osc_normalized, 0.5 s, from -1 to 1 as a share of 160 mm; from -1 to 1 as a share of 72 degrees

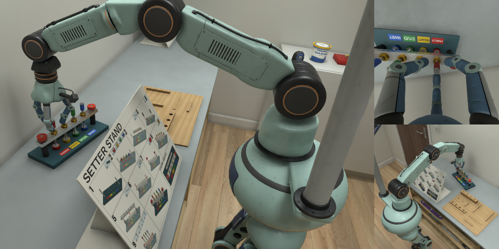R 677 14 123, 2 0 -100, 65 76 2, 38, tips 0 -27 146, 23 13 146, -23 14 146. Base. Camera 172 728 688, 10 -83 -56, -98 -18 10

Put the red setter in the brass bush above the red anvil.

[0.001, 0.000, 0.131, 0.000, 0.000, 0.000, 0.44, 0.000, 0.000, 0.000, -0.006, -0.003, 0.000, 0.000, 0.000, 0.000, 0.000, 0.000, 0.000]
